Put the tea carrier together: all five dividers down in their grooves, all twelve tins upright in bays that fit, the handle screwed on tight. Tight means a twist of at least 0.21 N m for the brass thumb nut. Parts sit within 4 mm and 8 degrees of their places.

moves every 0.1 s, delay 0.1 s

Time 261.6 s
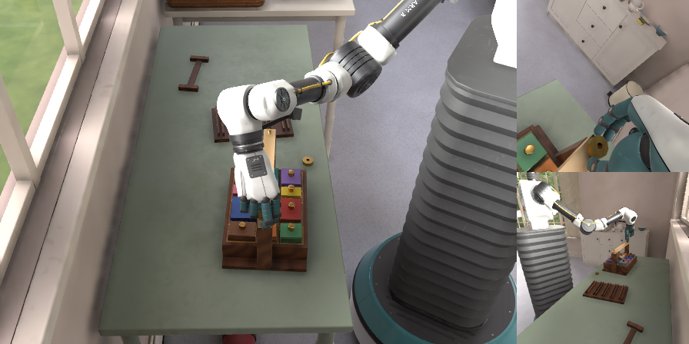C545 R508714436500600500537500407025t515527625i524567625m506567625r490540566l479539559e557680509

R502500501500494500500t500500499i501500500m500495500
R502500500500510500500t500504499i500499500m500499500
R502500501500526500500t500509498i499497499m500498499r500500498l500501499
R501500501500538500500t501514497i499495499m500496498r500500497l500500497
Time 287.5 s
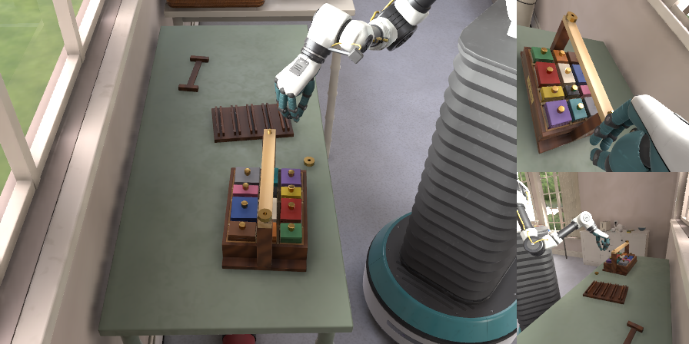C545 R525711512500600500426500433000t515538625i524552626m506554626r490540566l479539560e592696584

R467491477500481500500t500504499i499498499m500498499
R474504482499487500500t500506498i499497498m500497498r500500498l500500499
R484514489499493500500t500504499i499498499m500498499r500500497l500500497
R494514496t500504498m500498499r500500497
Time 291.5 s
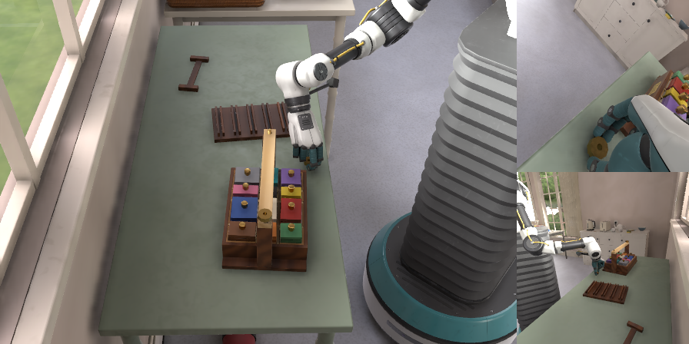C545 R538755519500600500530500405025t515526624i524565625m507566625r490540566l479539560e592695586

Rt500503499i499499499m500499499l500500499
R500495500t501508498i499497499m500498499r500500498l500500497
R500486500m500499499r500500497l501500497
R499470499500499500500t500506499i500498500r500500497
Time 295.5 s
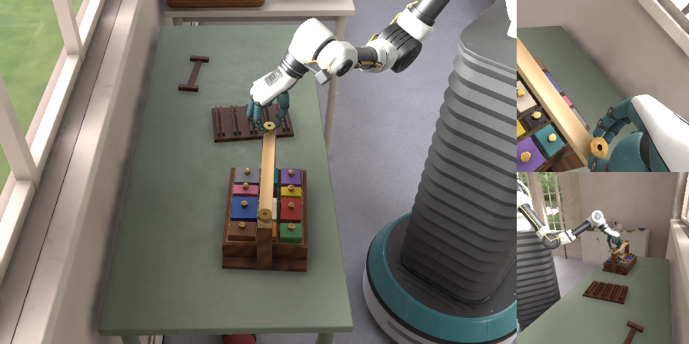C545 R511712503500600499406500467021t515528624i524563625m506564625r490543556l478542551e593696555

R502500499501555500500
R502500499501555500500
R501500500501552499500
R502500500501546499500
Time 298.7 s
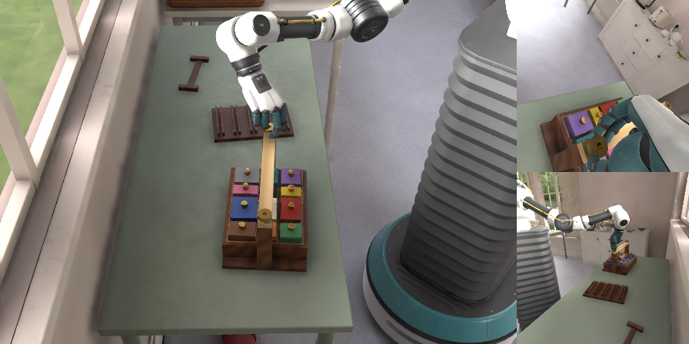C545 R511714503500600500562500422024t515527625i524566626m506565626r490540566l479539560e566669550

R502500501500520500500t499506498i499497499m500497498l500500499
R501500501500535500500t500511497i499495499m500496498r500500497l500500498
R502500501500544500500t501514496i499493498m500495497l501500497
R502500500500550500500t503513497i499493498m500495498r500500497
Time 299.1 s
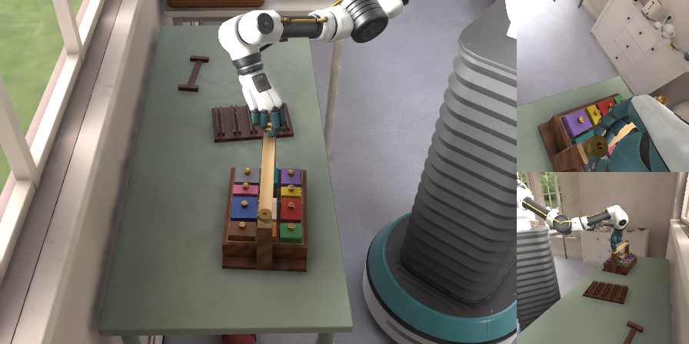C545 R511714503500600500546500411022t514528624i524566625m506563625r490540565l478539559e568674556

R503500500500554500500r500500497l501501498
R503500499499556501500t504511497r500500497l501500498
R503500499499556501500r500500497l500500498
R502500499499557501500
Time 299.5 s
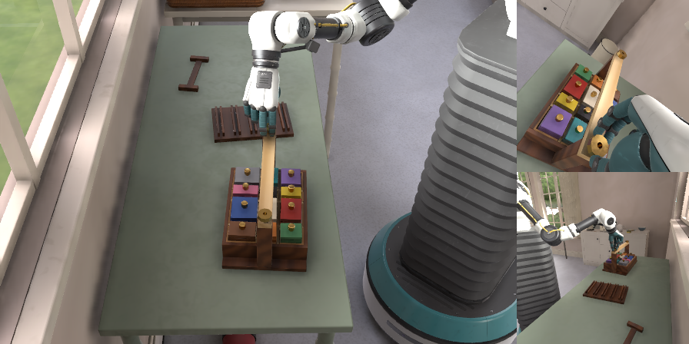C545 R511714503500600501478501402020t513529624i524565625m506563625r490540562l479540556e577686571

R502500498500560500500t505512497r500501497l500500498
R502499498500562501500
R502499498500562501500r500501497l500501498
R501499498500561501500
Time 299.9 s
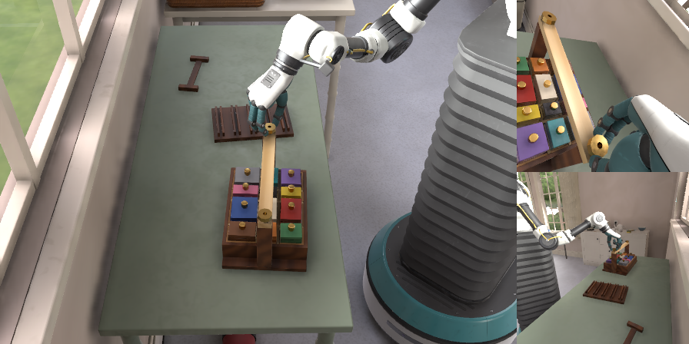C545 R511714503501600500416501446020t513529624i524565625m506563625r490541558l479540553e589695563

R501499498500562500500
R501499498501561500500t505512497r499501499l500501499
R501499498501561501500
R500499498501556501500
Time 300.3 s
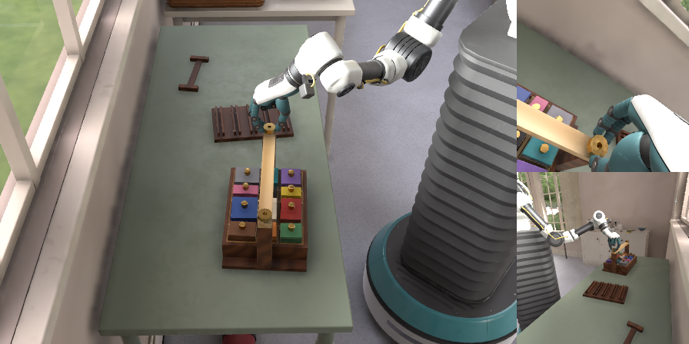C545 R511714503501600499403501525020t514529624i524565625m506563625r490541557l478541552e595694543

R500499498501550501500
R500499499501539501500
R500499499501526501500t504509498i499495499m500497499r500501500
R500499499500507500500t501503500i500498500m500499500
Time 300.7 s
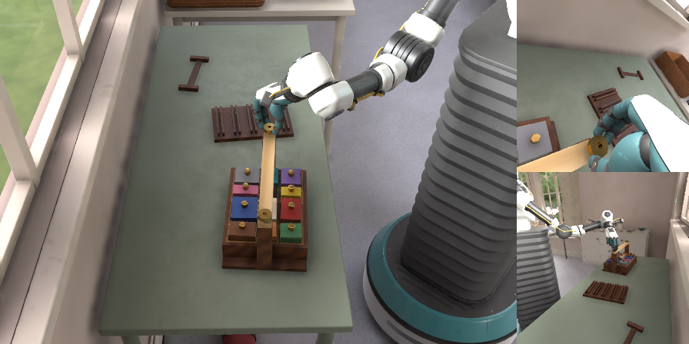C545 R511714503500600500440500580020t514529624i524565625m506563625r490542556l478542551e590684529

R500499499500490500500t500499500i500501500m500501500r500499500
R500499499500472500500t500497500i500503500m500503500r500499500
R500500499500458500500t500497500i500503500m500504500
R501500500500448500500
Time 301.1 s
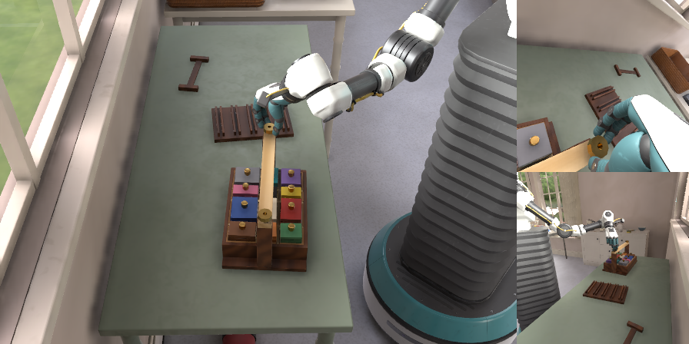C545 R511714503500600500434500575024t513527625i524567625m506565625r490541556l478542551e591685530

R502500500500442500500i500500499
R501500501499441501500i500499500
R501500500499439501500t501500500m500501500r500500502l500499501
R501500500499439500500i500500501l500499504
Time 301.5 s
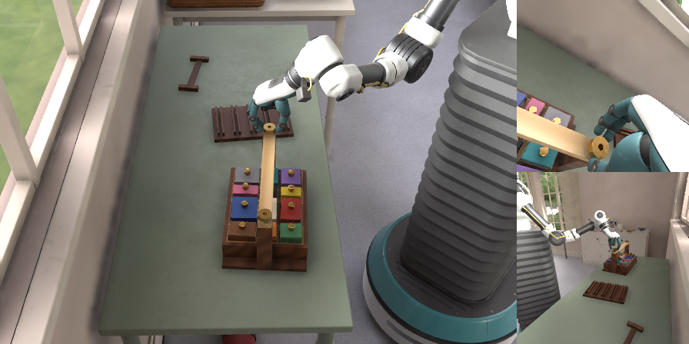C545 R511713503500600500401500512028t513525625i524568625m506567625r490541556l478542551e595695545

R501500500500439500500i500501500r500499506l500499503
R501500500500440500500
R502500500499439500500r500499504l501500502
R502500500499441499500r500500502
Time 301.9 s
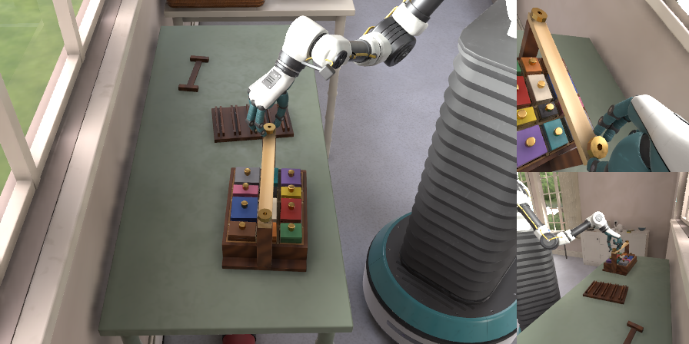C545 R511714503500600501424501435029t514525625i524568625m506568625r490540562l478540555e588694565

R501500500499443499500r500500502
R501500500499445499500t501500500m501501500r500500502l500500502
R500499500499445499500r500500502
R500499500500447499500l500500502
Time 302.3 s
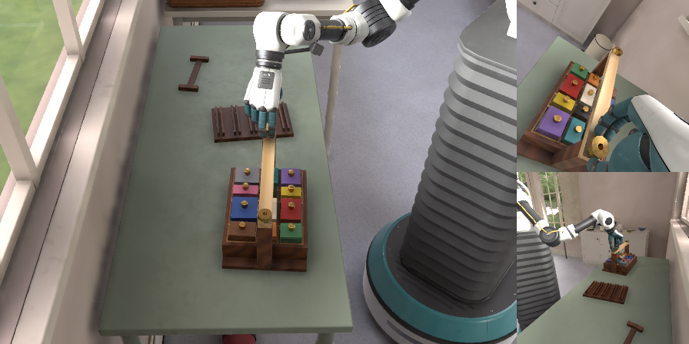C545 R511714503499600501491501400029t514525625i524569625m506568626r490540564l478540557e576684569

R501499499500450499500r500500501
R502500499500457499500t500506500i500495500m500494500l501499502
R502499500500467500500
Rt500506500i500495500m500494500
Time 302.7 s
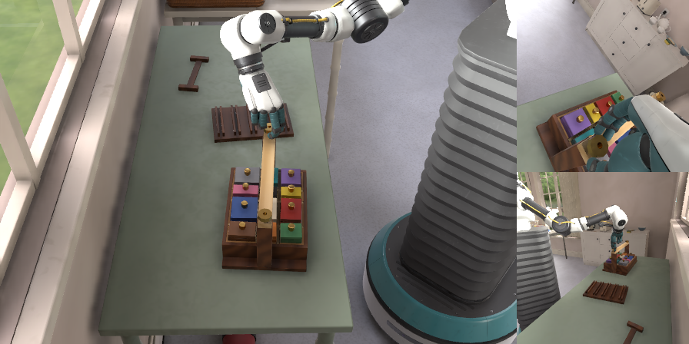C545 R511714503500600500554500416028t515526625i524568625m507568626r490540566l478540559e567671553

R502500501500502501500t500501500i500499500m500494500
R502500501500520500500t500506498i500497499m500498499
R502500502500535500500t500510497i499495499m499497498r500500498l500500498
R502500501500545500500t501515496i499494498m499495497r500500497
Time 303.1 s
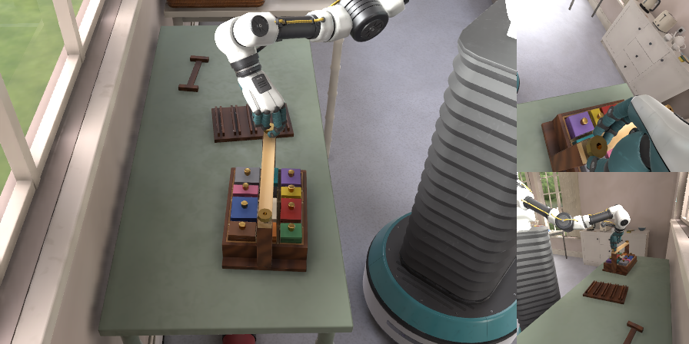C545 R511714503500600500558500418023t515527625i524565626m507563626r490540566l479539560e567670552

R502500500500551500500t503513496i499494498l501500497
R502500499499554500500t504512497i499493498m500494497r500500497
R502500499499556500500r500500497l501500498
R502500499499556501500m500494498l500500498
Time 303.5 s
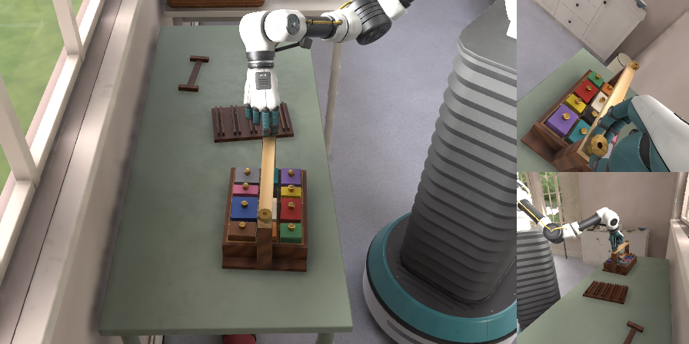C545 R511714503500600501497501400020t514529624i524565625m506563625r490540563l479539557e574683568

R502500498500558501500r500500497l500500498
R502499498500560501500
R502499498500561501500r500501497l500501498
R502499499500562501500
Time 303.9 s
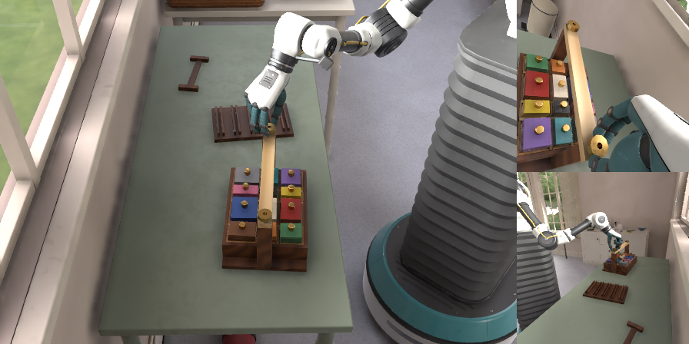C545 R511714503501600500429501430020t514529624i524565625m506563625r490540560l479539554e586693567

R501499498500562501500
R501499498500562501500t504513497r500501498l500501498
R501499498500561501500
R501499498501561501500
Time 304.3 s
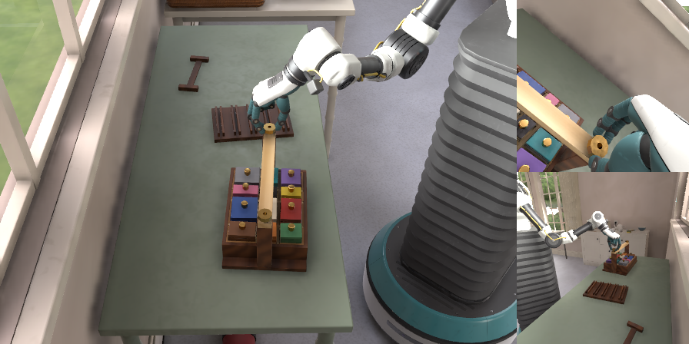C545 R511714503501600500400501504020t514529625i524564625m506563625r490541558l478541552e595696548

R500499498501557500500t505513497r499502499l500501499
R500499498501550500500
R500499499500539501500
R501499499501528501500
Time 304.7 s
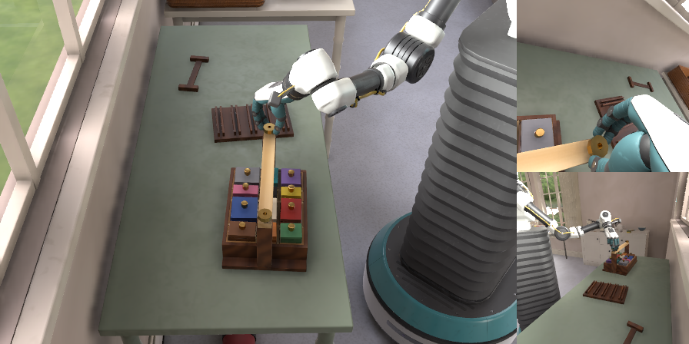C545 R511714503501600500430501572020t514529625i524564625m506563625r490543556l478542551e592686532

R500499499500515501500
hold
hold
hold
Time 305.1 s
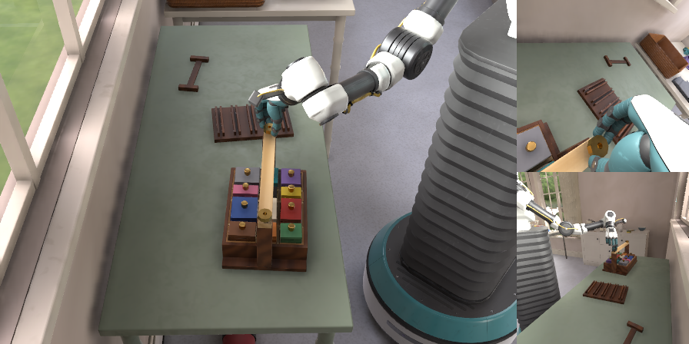C545 R511714503500600500451500587020t514529625i524565625m506563625r490543556l478542551e589681527

R500499499500492500500t503507498i499497499m500497499
R500499499500483500500t499500500i500499500m500499500
R500499499500470501500t500498500i500502500m500502500
R500499499500458501500t500496500i500504500m500505500
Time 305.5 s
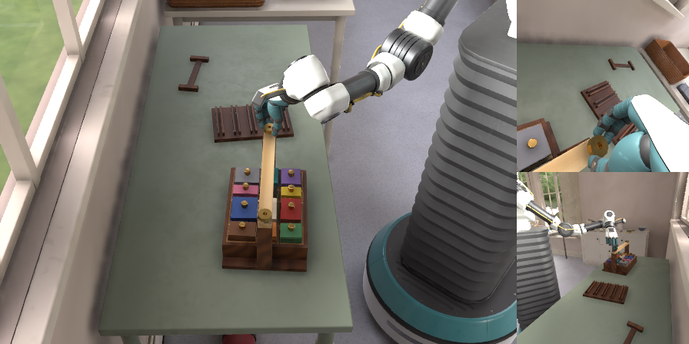C545 R511714503501600500442500582022t515528625i524565625m506563626r490543556l478542551e590683529

R501500499500448501500t501496500i500504500
R501500500500442500500t500497500i500502500
R501500501500440500500t500499500m500502500r500499502l500499501
R501500501500439500500m500501500r500498506l501497503
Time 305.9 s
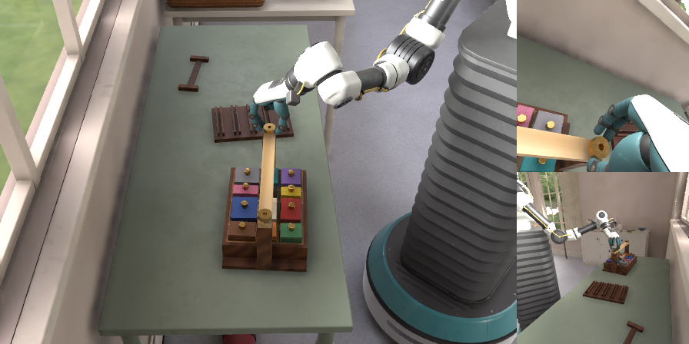C545 R511714503500600500405500532030t514524625i524569626m506568626r490543556l478542551e595693541

R501500500499440500500t501501500r500499505l501498506
R501500500499439500500r500499503l501499504
R502500500499438500500r500500502l500500502
R502500500499440500500r500500502l500500502
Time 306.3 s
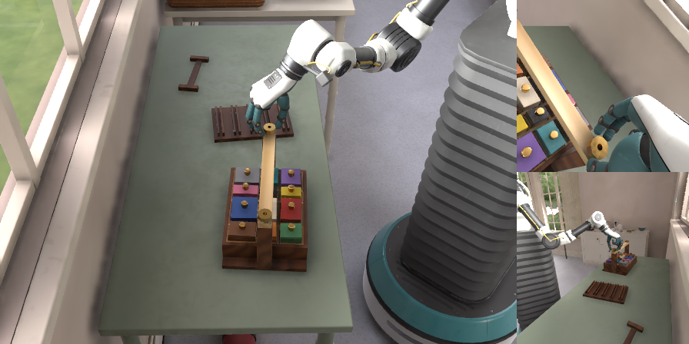C545 R511714503500600501412501452030t515524625i524569625m506569626r490541561l478540556e590696561

R501500500499441499500r500500502
R501499500499444499500r500500502
R501500500499444499500r500500502l500500502
R501500500499445499500r500500502
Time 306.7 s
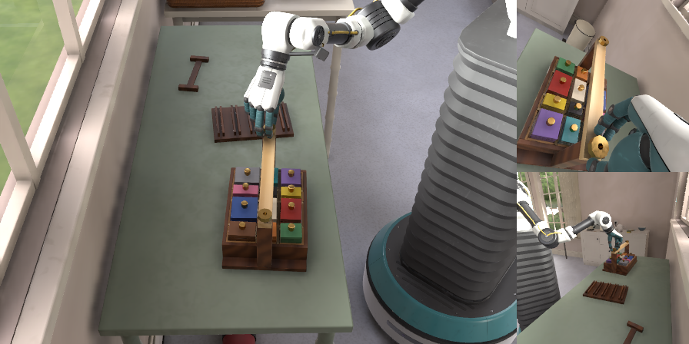C545 R511714503499600501473501404030t515524625i524569625m506569626r490541563l478540558e578687571

R500500499500447499500l501500501
R501499499500452499500r500499501
R502499499500458500500t500506500i500495500m500494500l501499501
R502499500500468500500
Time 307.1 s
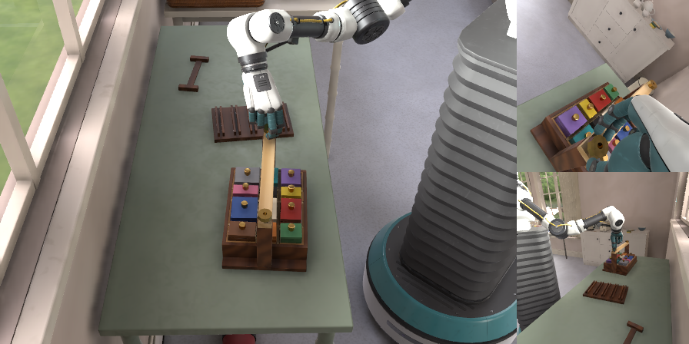C545 R511714503500600501542501409030t515524625i524569625m506569626r490541565l479540559e569675557

R502499501500482500500t500506500i500494500m500494500
R502500501500500500500t500500499i500499500m500494500
R502500501500518500500t500504499i500498499m500499499
R501501502500533500500t500509498i499496499m500498498l500501499
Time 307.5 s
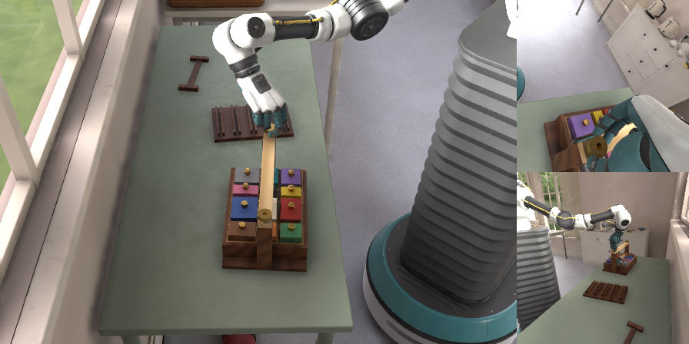C545 R511714503500600500565500424023t515527625i524565626m506563626r490540566l479539560e566667548

R501500501500542500500t501514497i499495499m500496498r500500497l500500497
R502500500500549500500t502515496i499493498m500493497l501500497
R503500500500554500500t503513497r500500497l501500497
R503500499499556501500r500500497l501501497
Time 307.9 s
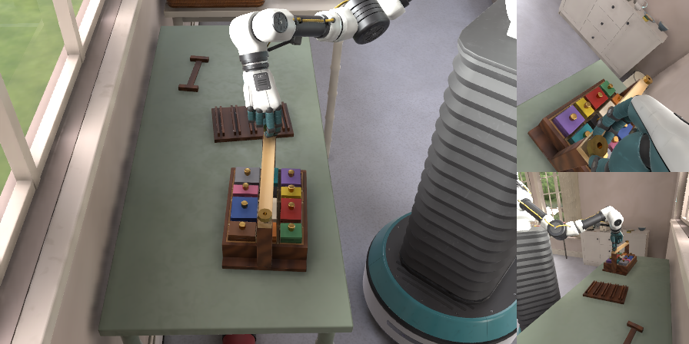C545 R511714503500600501519501402021t514529625i524565626m506564626r490540564l479539558e571680564

R502500499499556501500
R502500499499557501500r500500497l500500498
R502500499500559500500t504513496r500501497l500500498
R502500498500560500500
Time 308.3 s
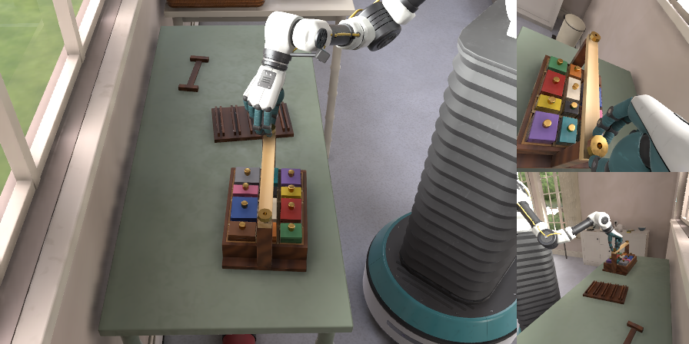C545 R511714503500600500447500415020t514529625i524564625m506563625r490540561l479540555e582691571

R502500498500561501500t505513496r500501497l500501498
R502499498500561501500
R501499498501561501500
R501499498501562500500r500501499l500501499
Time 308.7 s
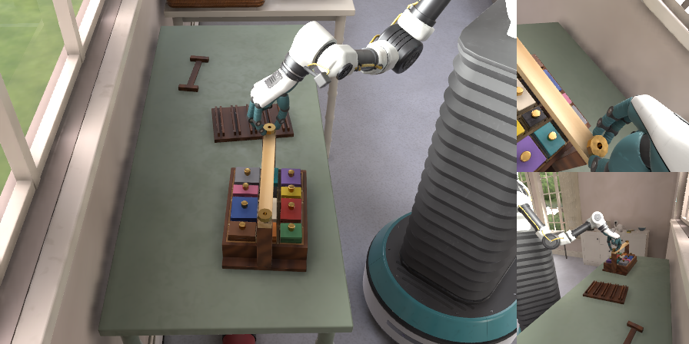C545 R511714503500600499402500479020t515529624i524564625m506563625r490541557l478540552e594697555

R501499498501561500500
R501499498501558501500
R500499498501553501500r500502499
R500499498501542501500
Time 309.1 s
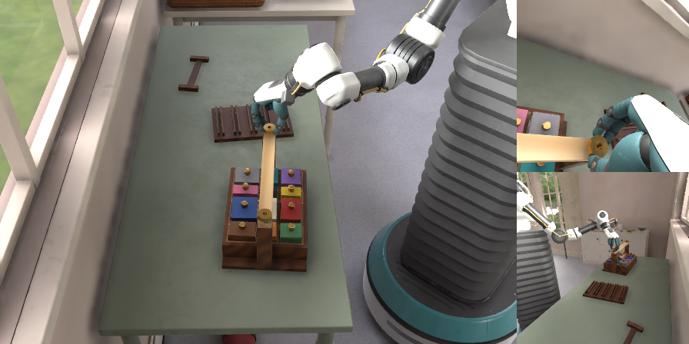C545 R511714503501600499417501556020t515528624i524564625m506563625r490542556l478541551e594690536

R500498499501529500500t504512497i499495498m500495498
R500499499500510500500t502505499i499498499m500498499r500499500
R500499499500493500500t500499500i500501500m500501500
R500499499500474501500t500497500i500503500m500503500
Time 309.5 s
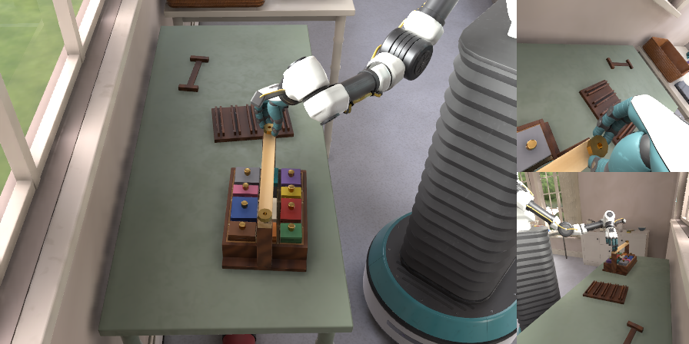C545 R511714503500600500447500585021t514528624i524565625m506563625r490543556l478541551e589681528

R500499499500460500500t500496500i500504500m500504500
R501500500500450500500i500503500
R502500500500444500500i500501500
R502500501500441501500t501500500m500502500r500499503l500499502
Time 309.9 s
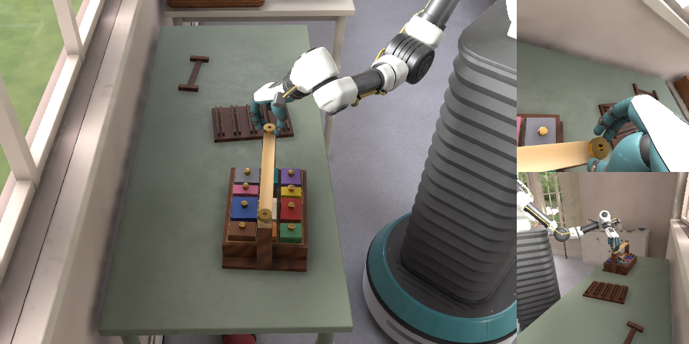C545 R511714503500600500420500560028t514525624i524568625m506567625r490542556l478541551e594690536

R501500500500440500500r500499504l501498505
R501500500500439500500r500498508l500499504
R501500500499439500500
R502500500499439500500l500500502
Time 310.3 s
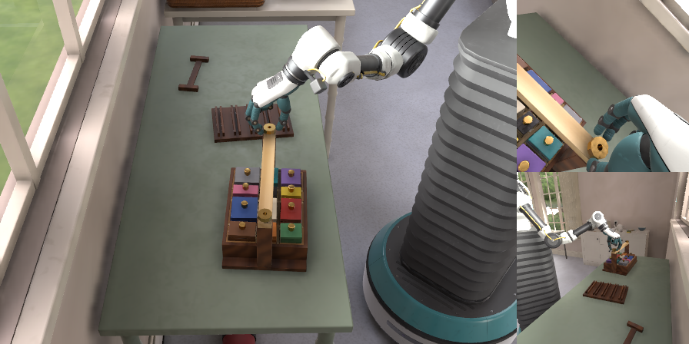C545 R511714503500600501403500475030t515524624i524568625m506569625r491541561l478540555e593696554

R502500500499440499500r500500502
R501500500499441499500
R500500500499443499500r500500501l500500502
R501500500499444499500
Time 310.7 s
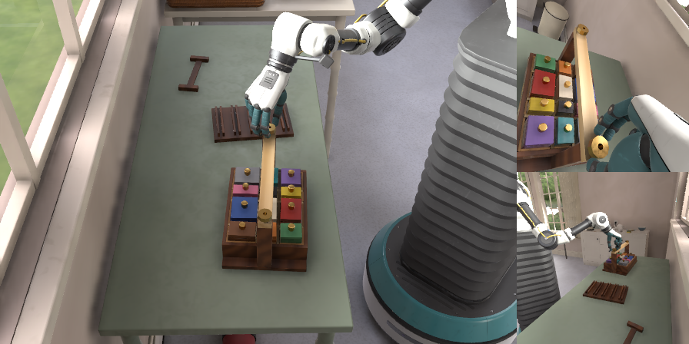C545 R511714503499600501451501413030t515524624i524568625m506569625r491540565l478540557e582690570

R501500499499444499500
R501500500500447499500l501499501
R501499500500450499500
R501499500500457500500t500505500i500496500m500495500
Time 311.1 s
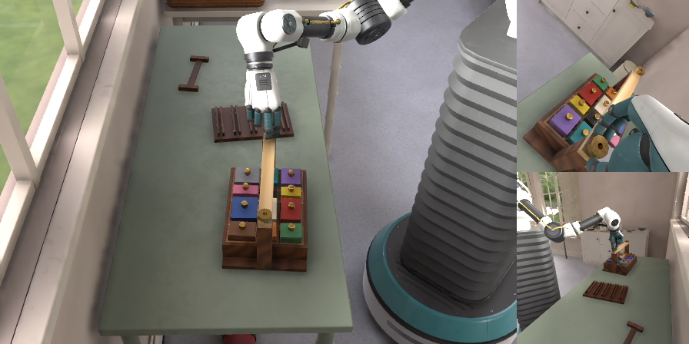C545 R511714503499600501523501403030t515524624i524568625m506569625r491540565l478539559e571679563

R502499500500466500500
R503499500500479500500t500505500i500496500m500495500
R502500500500497500500t500500499i500501500m500495500
R501500501500514500500m500495500
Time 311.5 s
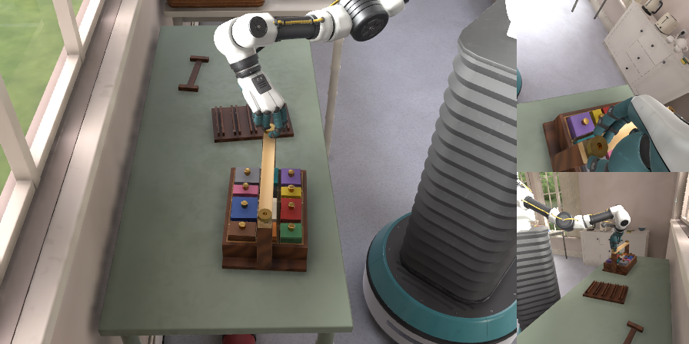C545 R511714503500600500565500424023t515527625i524566625m506564625r491540566l479539559e566667548

R501501501500530500500t500506499i499498500m500499499
R502500502500540500500t501511498i499495499m500498498r500501498l500501498
R502500501500548500500t501514497i499493498m500495497r500500497
R503500500500553500500t502512497l501500497
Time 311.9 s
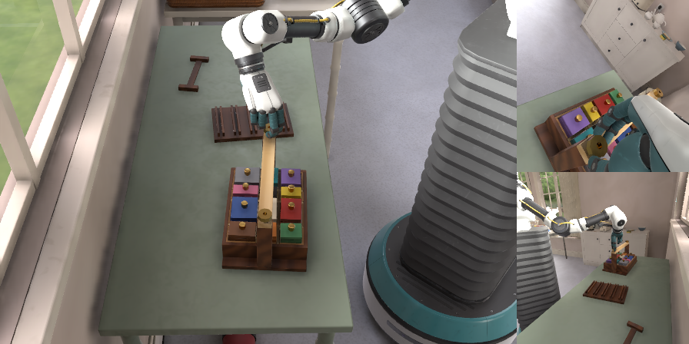C545 R511714503500600500538500407022t514528624i524566625m506564626r491540565l479539559e569676559

R503500499500555500500t503511497m499493497r500500497l501500498
R503500499499555501500i499494499r500500497l501500498
R502500498499557501500t504510498l500500498
R502500498499559501500m500494498r499500497l500500498
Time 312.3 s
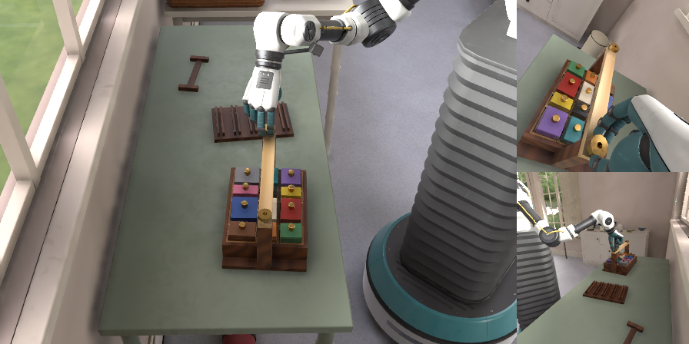C545 R511714503500600501468501405021t513529624i524565625m506564625r491540561l479540556e579687571

R502500498500561501500
R502500499500561501500t504512497m500495498r500501497l500501498
R502500498500562501500
R501500498500561501500
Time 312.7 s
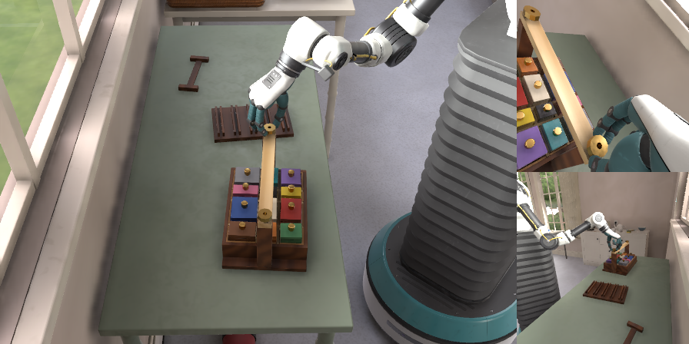C545 R511714503500600500410500457021t514529624i524565625m506563625r490540559l479540553e591696560

R501500498500561500500r499501499l500501499
R501500498501561500500
R500499498501559501500
R500499498501555501500r500501499l500501499
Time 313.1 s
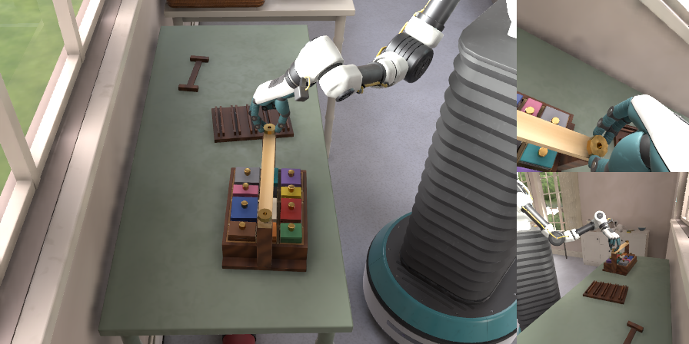C545 R511714503501600499406501535021t514529624i524565625m506563625r490541557l478541552e595693541

R500499498501544501500
R500499499501533501500
R500499499500520501500
hold
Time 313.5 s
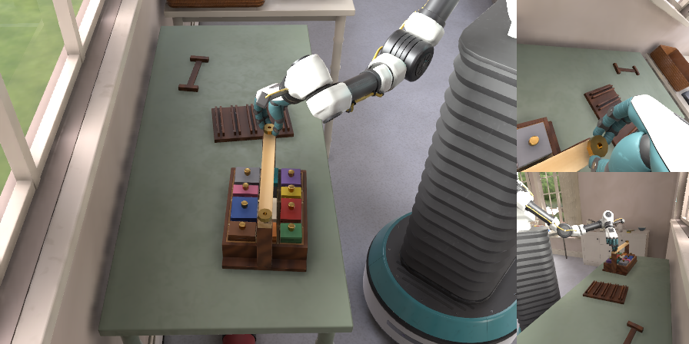C545 R511714503500600500444500583021t514529624i524565625m506563625r490542556l478542551e590682528

R500499499500503500500
hold
Rt505512497r500501500
R500499499500498501500t504508498i499496499m500496499
